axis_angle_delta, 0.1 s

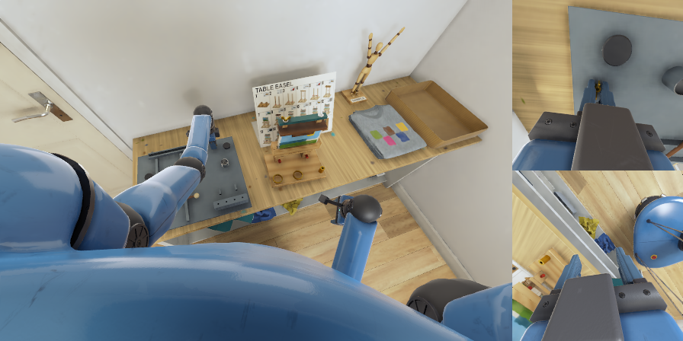R 360 -244 854, 25 -2 -97, -97 2 -25, 66. L 622 360 761, 0 0 -100, -91 -40 0, 12. Base. Camera 94 14 1558, 47 10 -88, 21 -98 0

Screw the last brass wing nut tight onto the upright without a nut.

right position: 0.0 0.0 0.0
left position: 0.0 0.0 0.5; gripper: 0.0
base: 0.0 0.0 0.0
